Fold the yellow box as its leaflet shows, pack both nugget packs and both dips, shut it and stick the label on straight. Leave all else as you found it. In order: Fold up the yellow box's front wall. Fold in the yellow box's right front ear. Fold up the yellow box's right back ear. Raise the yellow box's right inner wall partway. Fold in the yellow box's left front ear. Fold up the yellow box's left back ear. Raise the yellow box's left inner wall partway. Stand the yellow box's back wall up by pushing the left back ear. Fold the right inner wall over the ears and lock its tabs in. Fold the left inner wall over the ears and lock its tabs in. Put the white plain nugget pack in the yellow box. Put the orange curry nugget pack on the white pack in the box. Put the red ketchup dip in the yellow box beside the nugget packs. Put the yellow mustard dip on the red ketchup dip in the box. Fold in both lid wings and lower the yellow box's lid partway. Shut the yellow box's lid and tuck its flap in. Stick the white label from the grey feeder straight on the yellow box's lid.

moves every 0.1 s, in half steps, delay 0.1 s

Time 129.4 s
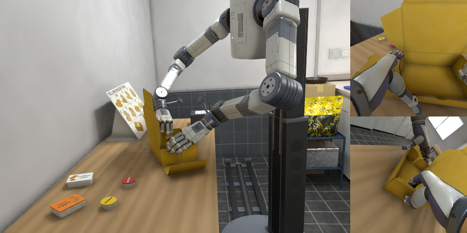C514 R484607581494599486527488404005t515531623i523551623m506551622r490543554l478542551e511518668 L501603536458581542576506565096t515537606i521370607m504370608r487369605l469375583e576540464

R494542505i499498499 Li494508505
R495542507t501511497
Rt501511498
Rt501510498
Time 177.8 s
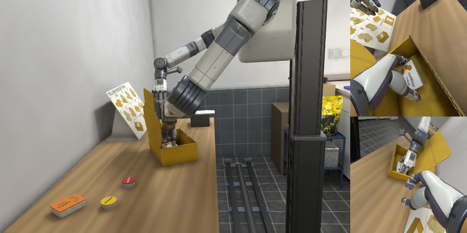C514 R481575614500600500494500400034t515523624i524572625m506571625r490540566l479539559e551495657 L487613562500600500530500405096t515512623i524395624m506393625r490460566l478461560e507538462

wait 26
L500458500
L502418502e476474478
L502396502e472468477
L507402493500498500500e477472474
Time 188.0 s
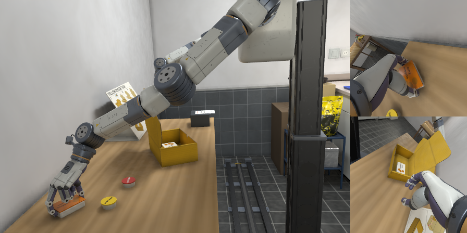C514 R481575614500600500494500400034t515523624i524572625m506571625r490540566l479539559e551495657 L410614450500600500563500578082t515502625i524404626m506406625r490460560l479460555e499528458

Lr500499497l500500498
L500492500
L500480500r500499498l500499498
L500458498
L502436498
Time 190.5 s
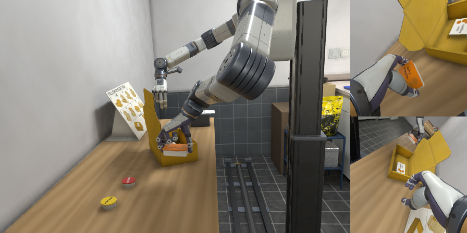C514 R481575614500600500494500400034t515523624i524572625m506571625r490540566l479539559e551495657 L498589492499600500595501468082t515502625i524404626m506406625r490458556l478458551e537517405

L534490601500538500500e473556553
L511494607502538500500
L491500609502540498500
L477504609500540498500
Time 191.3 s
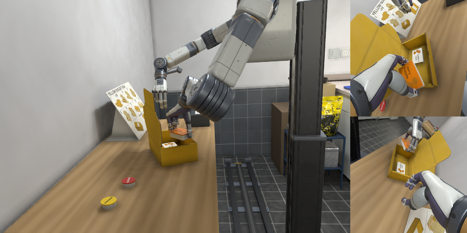C514 R481575614500600500494500400034t515523624i524572625m506571625r490540566l479539559e551495657 L500588535500600499562499422082t515502625i524404626m506406625r490458556l478458551e519535433

L458506603502538500500
L458504605502540500500
L464502586500532500500
L480500546500518502500
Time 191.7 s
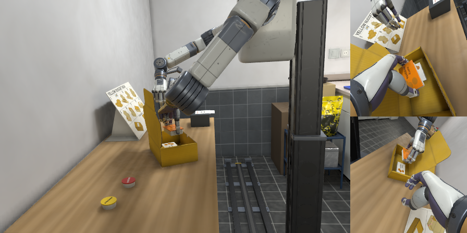C514 R481575614500600500494500400034t515523624i524572625m506571625r490540566l479539559e551495657 L491589556501600500538500407082t515502625i524404626m506406625r490458556l478458551e505533451

hold
hold
L502500496502498500500
L500504498
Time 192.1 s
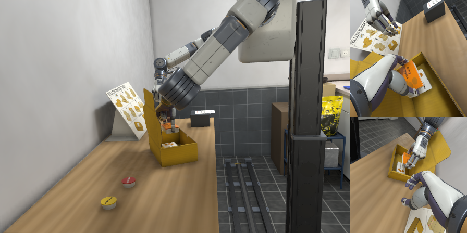C514 R481575614500600500494500400034t515523624i524572625m506571625r490540566l479539559e551495657 L488589562500600500530500405082t515502625i524404626m506406625r490458556l478458551e502531457

L496538500
L492576501
L496582498
L498558498
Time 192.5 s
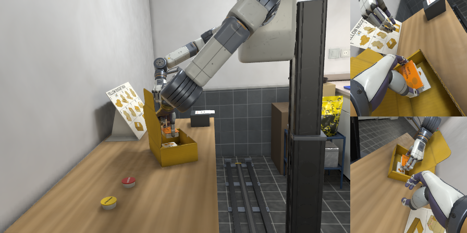C514 R481575614500600500494500400034t515523624i524572625m506571625r490540566l479539559e551495657 L488597562500600500531500405082t515502625i524404626m506406625r490458556l478458551e504534458

L500536498
L500522500
hold
hold
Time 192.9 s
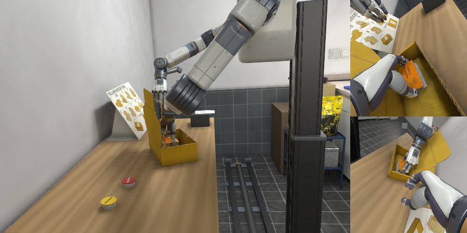C514 R481575614500600500494500400034t515523624i524572625m506571625r490540566l479539559e551495657 L487606562500600500531500405082t515502625i524404626m506406625r490458556l478458551e507537460

L500500500
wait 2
Lt500494501i500503501m500504500
Lt500499500i500501500m500501500
Lt500502500i500498500m500498500
L500500500t500503500i500497500m500496500
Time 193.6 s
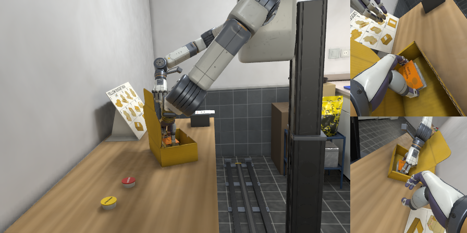C514 R481575614500600500494500400034t515523624i524572625m506571625r490540566l479539559e551495657 L487607562500600500531500405084t515503624i524404626m506405625r490458556l478458551e507537460

Lt500508499i500495500m500489500r500501502l500501501
Lt500508498i500494499
Lt500505499i500495499r500501506l501502505
Lr500501504l500500504
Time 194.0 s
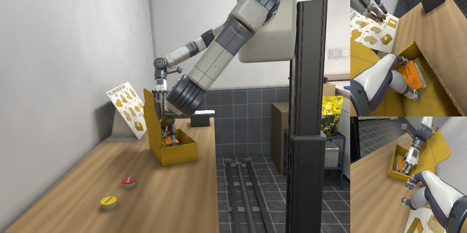C514 R481575614500600500494500400034t515523624i524572625m506571625r490540566l479539559e551495657 L487607562500600500531500405096t515512623i524396625m506395626r490459558l478460553e507537460

Ll500501503
Lr500500502l500500502
Lr500500502
Lr500500502l501500502
Lr500500502
Lr500500502
Ll500500501
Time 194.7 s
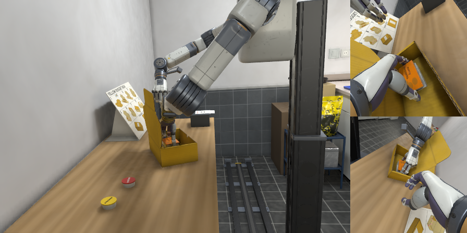C514 R481575614500600500494500400034t515523624i524572625m506571625r490540566l479539559e551495657 L487607562500600500531500405096t515512623i524395624m506394626r490460565l479461559e507537460

Lt500495501i500503501m500502500r500500501
L502480500t500484502i500514501m500512500e488488497
L502452500t500485501e481480490
L502432502t500495500i500509500m500511500e481478488
L504428500t501492501i499501501m500501500
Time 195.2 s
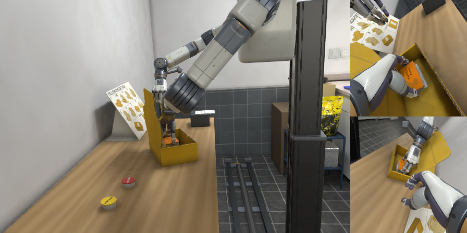C514 R481575614500600500494500400034t515523624i524572625m506571625r490540566l479539559e551495657 L488602562500600500531500405084t515503624i524404625m506403626r490460566l478461559e505535459

L515442470500494500500t501477502i499507502m500507500r500500497l501500498
L529466429500484500500t501463500i499515502m500513500
L540486400500476498500t501465499i499518502m500516500r500500497l501500497
L542490393500474498500t501465497i499520501m499519499r500500497
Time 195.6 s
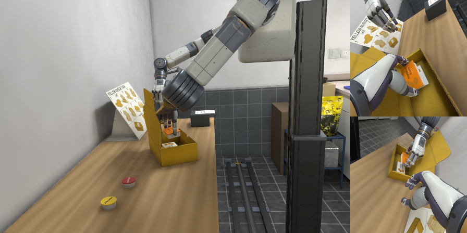C514 R481575614500600500494500400034t515523624i524572625m506571625r490540566l479539559e551495657 L491591556500600500536500407082t515500625i524403626m507402625r490460564l479461558e506533450

L542490395498474500500l501500498
L542490395498474500500r500500497l500500498
L540490398500474500500m500517499l500500498
L538490396500474500500t502464498r500499497l500500498e557462410
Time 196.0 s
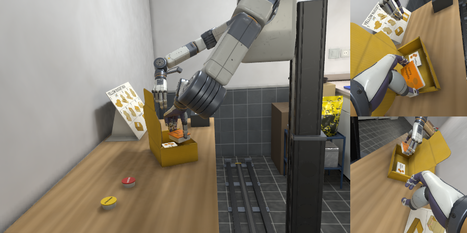C514 R481575614500600500494500400034t515523624i524572625m506571625r490540566l479539559e551495657 L500589534500600500553500415082t515500625i524404626m506403626r490460561l479461555e518532430

L536492394500476500500
L529494391498476498500r500499498l500499498
L513498390498474498500
L493502390500474500500
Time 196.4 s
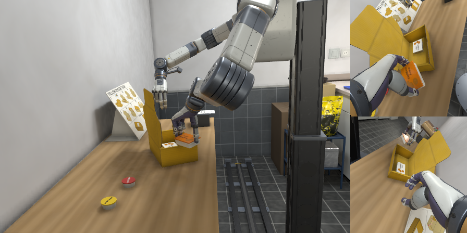C514 R481575614500600500494500400034t515523624i524572625m506571625r490540566l479539559e551495657 L507587511500600500567500426082t515500625i524404626m506403626r490459558l479460553e530522412

L464508401500474500500r500499499l500499499
L438514418500474500500
L412518444498474500500
L396518468498474500500i498519501r499499499
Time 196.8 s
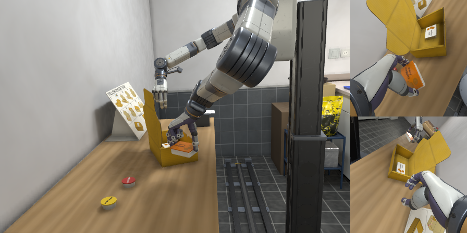C514 R481575614500600500494500400034t515523624i524572625m506571625r490540566l479539559e551495657 L501588491500600500580500440082t515500625i524404626m506403626r490458557l478459551e537508401

L390518487500474500500e466520523
L389518493500474500500
L389518497500474500500
L389518497500474500500
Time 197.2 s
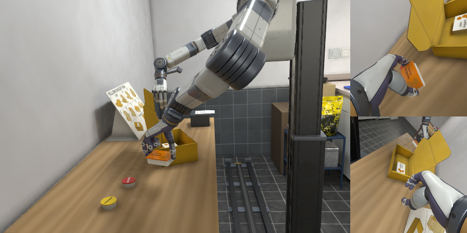C514 R481575614500600500494500400034t515523624i524572625m506571625r490540566l479539559e551495657 L479592486500600500590500456082t515500625i523404626m506403626r490457556l478459551e531511404

L389518497498474502500
L387516497498474502500
L419512498500482500500
L466504497
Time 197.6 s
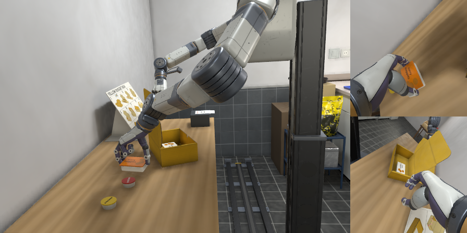C514 R481575614500600500494500400034t515523624i524572625m506571625r490540566l479539559e551495657 L456596485500600500597500474082t515500625i523404626m506403626r490457556l478459551e523519414

L494500499
hold
L502498500500500502500
hold
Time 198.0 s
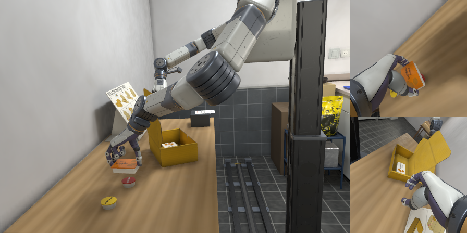C514 R481575614500600500494500400034t515523624i524572625m506571625r490540566l479539559e551495657 L451597485501600500597499477082t515500625i523404626m506403626r490457556l478459551e522520416

hold
L544490500500510500500t502467498i499516501m499516499
L588480497500520500500t502472499i499514501m499513499
L612474495500526500500t502476500i500512501m500512499e539454446
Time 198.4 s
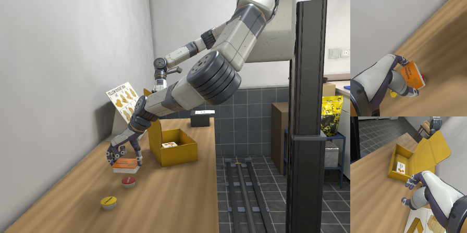C514 R481575614500600500494500400034t515523624i524572625m506571625r490540566l479539559e551495657 L454596485500600500597500475082t515500625i523404626m506403626r490457556l478459551e523520414

L612474495500526500500t501479501m500510500e533450450
L608474499500526500500t501480501i500511502m500509500
L605476504500526498500t500481501
L604476516500526498500t500482501i499510501m500508500
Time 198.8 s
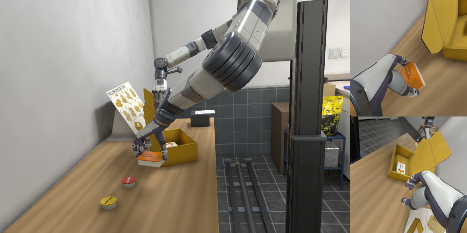C514 R481575614500600500494500400034t515523624i524572625m506571625r490540566l479539559e551495657 L477591484499600500591501458083t515501625i524404626m506403625r490457556l478459551e531510404

L601480528500526500500
L593482549500526500500t500483501i499509501m500507500
L577486571500526498500
L555492589500526498500
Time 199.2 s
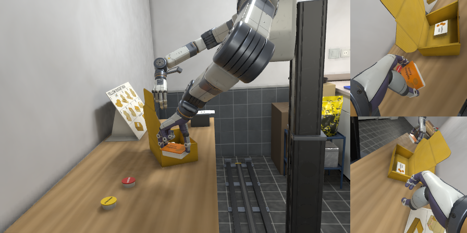C514 R481575614500600500494500400034t515523624i524572625m506571625r490540566l479539559e551495657 L498586490499600500581500441083t515502625i524404626m506403625r490457556l478459551e536507401

L534496603500526500500i500509501
L509500608500526500500e455570569
L489502608500526498500t501484501
L472502607500526498500
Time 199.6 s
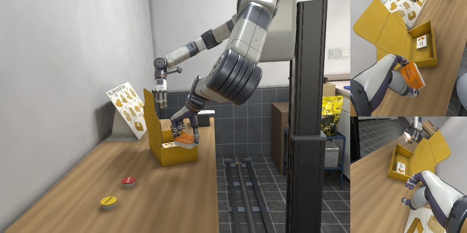C514 R481575614500600500494500400034t515523624i524572625m506571625r490540566l479539559e551495657 L505585510500600500569500427083t515502625i524404626m506403625r490457556l478459551e530521411

L468502606502526500500
L464502606502526500500
L464504604500526500500
L464504606500526500500
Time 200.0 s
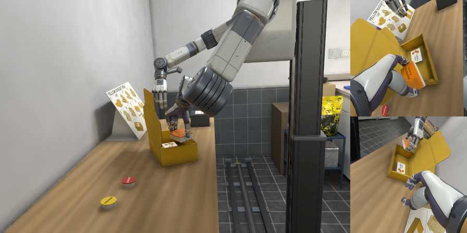C514 R481575614500600500494500400034t515523624i524572625m506571625r490540566l479539559e551495657 L499586532500600500554500416083t515502625i524404626m506403625r490457556l478459551e518530429

L466504604502526500500e443504594
L464502604502526500500e445496596
L465502598500524502500e453492593
L478502562500514502500e474494559
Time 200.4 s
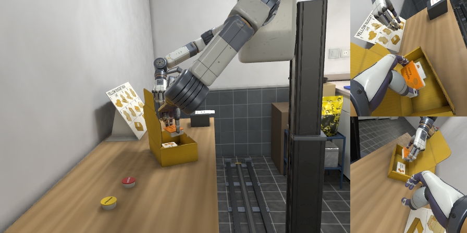C514 R481575614500600500494500400034t515523624i524572625m506571625r490540566l479539559e551495657 L492587554501600500537499407083t515502625i524404626m506403625r490457556l478459551e505532449

hold
L500498500502500500500
hold
hold
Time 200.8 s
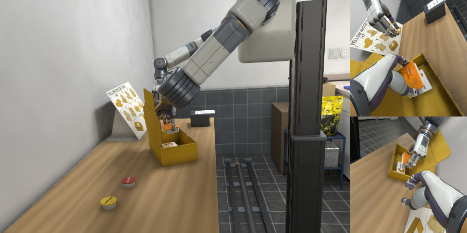C514 R481575614500600500494500400034t515523624i524572625m506571625r490540566l479539559e551495657 L489588562500600500531500405083t515502625i524404626m506403625r490457556l478459551e502531457

L494540499
L492576497
L496578496
L500556498
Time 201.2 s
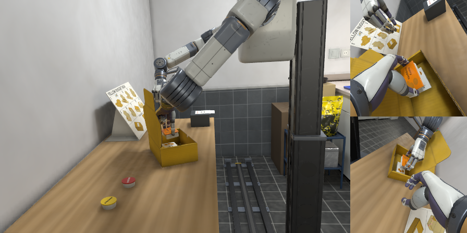C514 R481575614500600500494500400034t515523624i524572625m506571625r490540566l479539559e551495657 L488595562500600500531500405083t515502625i524404626m506403625r490457556l478459551e504533458

L502536500
L500522500
Lt499484501
hold
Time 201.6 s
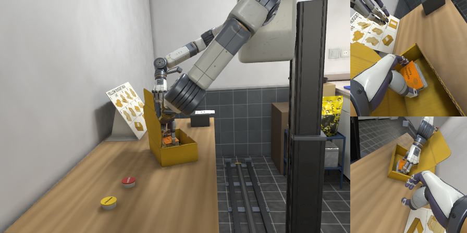C514 R481575614500600500494500400034t515523624i524572625m506571625r490540566l479539559e551495657 L488604562500600500531500405083t515502625i524404626m506403625r490457556l478459551e506536459

L500500500
hold
hold
Lt501492501i500504501m500503500
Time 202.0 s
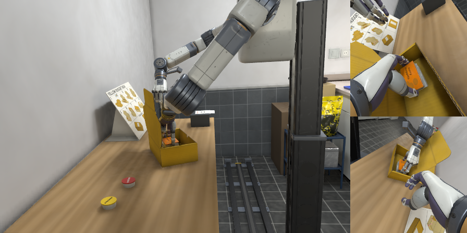C514 R481575614500600500494500400034t515523624i524572625m506571625r490540566l479539559e551495657 L487604562500600500531500405083t514502625i524404626m506403625r490457556l478459551e506536459

Lt501500500i499500500m500501500
Lt500502500i500498500m500498500
Lt500504500i500496500m500496500
Lt500508499i500492499m500491500r500501502l500501501
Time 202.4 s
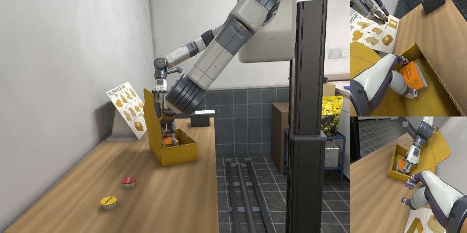C514 R481575614500600500494500400034t515523624i524572625m506571625r490540566l479539559e551495657 L487604562500600500531500405088t514504624i524402626m506401625r490457556l478459551e506536459

Li500494499r501503503l501503503
Li500497499m500496500r500502506l501502505
Lr500501504l501501503
Lt501501500r500500503l500500502
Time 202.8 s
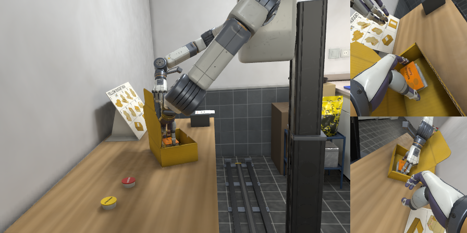C514 R481575614500600500494500400034t515523624i524572625m506571625r490540566l479539559e551495657 L488604562500600500531500405096t514511623i524396625m506394625r490460561l479461555e506536459

Lr500500502l500500502
Li500497499r500500502
Lr500500502l501500502
Lr500500502l501500502
L500500500500502500500r500500502
hold
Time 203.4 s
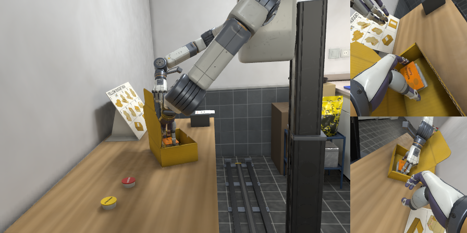C514 R481575614500600500494500400034t515523624i524572625m506571625r490540566l479539559e551495657 L488604562500600500531500405096t515512623i524396625m506394625r490460564l479461558e506536459

Lr500500501
L500496500
L502478500
L502456500
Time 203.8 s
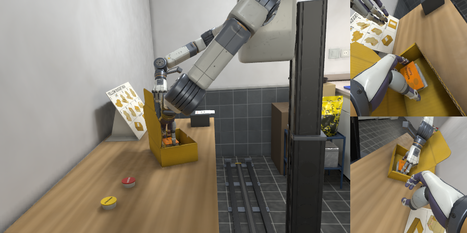C514 R481575614500600500494500400034t515523624i524572625m506571625r490540566l479539559e551495657 L488604562500600500530500405096t515512623i524395625m506394625r490460566l479461559e506536459

L502442502
L505444493500498500500
L518460460500492500500
L528478419500484500500e524492419
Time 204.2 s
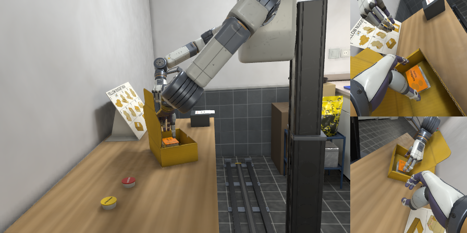C514 R481575614500600500494500400034t515523624i524572625m506571625r490540566l479539559e551495657 L488594561500600500531500405096t515512623i524395625m506394625r490460566l479461559e504533457

L536488396500482498500
L538490394500482498500
L538490394500480500500
L536490396498480500500
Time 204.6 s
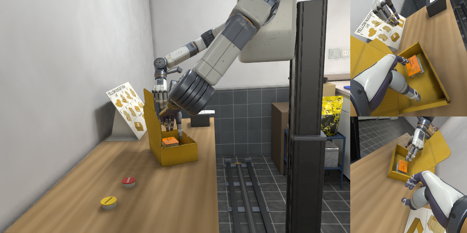C514 R481575614500600500494500400034t515523624i524572625m506571625r490540566l479539559e551495657 L495590543500600500542500409096t515512623i524395625m506394625r490460566l479461559e511532438

L536490398498482500500
L534490396500482500500
L532492392500480500500
L523492391500480500500
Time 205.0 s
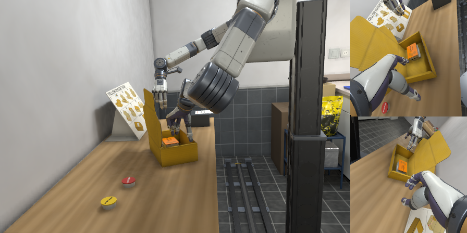C514 R481575614500600500494500400034t515523624i524572625m506571625r490540566l479539559e551495657 L503588521500600500554500416096t515512623i524395625m506394625r490460566l479461559e524525419

L507496393500480498500e543422425
L488502397498482498500e530418439
L459508406498482500500
L434514418500480500500
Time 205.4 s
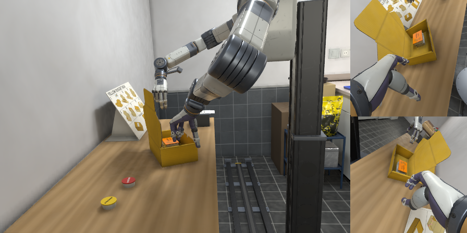C514 R481575614500600500494500400034t515523624i524572625m506571625r490540566l479539559e551495657 L505587499500600500565500424096t515512623i524395625m506394625r490460566l479461559e533510403

L412518444500480500500
L398518468500480500500
L390520487500480500500
L389520495500480500500
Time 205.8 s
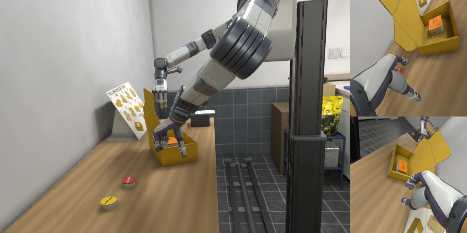C514 R481575614500600500494500400034t515523624i524572625m506571625r490540566l479539559e551495657 L488590486500600500575500434096t515512623i524395625m506394625r490460566l479461559e533505401

L389520499498482500500
L391520499498482500500
L391520499500480500500e454528543
L400518500500482502500
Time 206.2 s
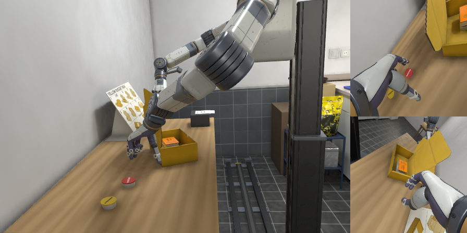C514 R481575614500600500494500400034t515523624i524572625m506571625r490540566l479539559e551495657 L465594485501600500583499445096t515512623i524395625m506394625r490460566l479461559e526512408

L434510501500488502500
L474504501
hold
hold
